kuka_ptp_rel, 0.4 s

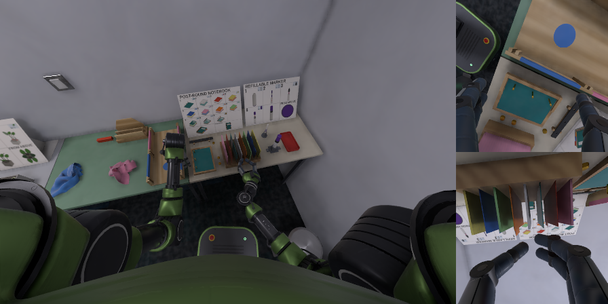R joints -37 -18 97 -87 -62 2, 509 -80 908, 95 26 -17, -26 96 1, 9, tips 0 -14 145, 12 12 147, -12 12 147. L joints 2 3 108 -21 -77 -149, 532 279 914, 0 0 -100, 82 57 0, 126, tips 0 75 145, 12 -74 147, -12 -74 147. Torso joints 676. Base. Head 2 58. Camera 101 2 1667, 52 1 -85, 3 -100 0

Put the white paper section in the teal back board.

R: PTP_REL {A1 -0.01, A2 -0.33, A3 1.61, A4 0.69, A5 -0.09, A6 -1.45}
R: GRIP(8.9)
L: PTP_REL {A1 0.01, A2 0.30, A3 0.93, A4 0.11, A5 -1.14, A6 -0.45}
SET_torso({t1 -12.3})
